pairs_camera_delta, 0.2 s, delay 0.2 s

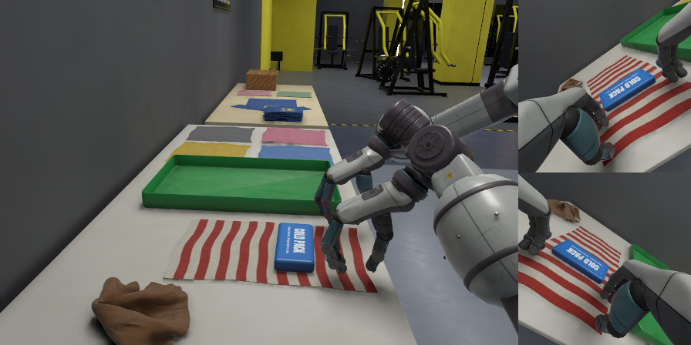R 198 102 1039, -2 95 32, -100 -5 7, 35, tips 21 30 153, 30 86 155, 6 86 155. L 183 167 839, -3 95 32, 100 5 -7, 36, tips 21 -29 153, 30 -86 154, 6 -86 154. Base. Camera 465, 2 -95 -32

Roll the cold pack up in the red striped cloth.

R: position x=+0 y=+4 z=-1 rotation rx=-0.1 ry=+0.0 rz=+0.1 grip=+1 thumb thumb_x=+0 thumb_y=+0 thumb_z=+0 index index_x=+0 index_y=+0 index_z=+0 middle middle_x=+0 middle_y=+0 middle_z=+0 | L: position x=+1 y=+3 z=-1 grip=-1 thumb thumb_x=+0 thumb_y=-1 thumb_z=-1 index index_x=+0 index_y=+0 index_z=+1 middle middle_x=+0 middle_y=+0 middle_z=+0 | base forward=+0 left=+0 turn_left=+0.0
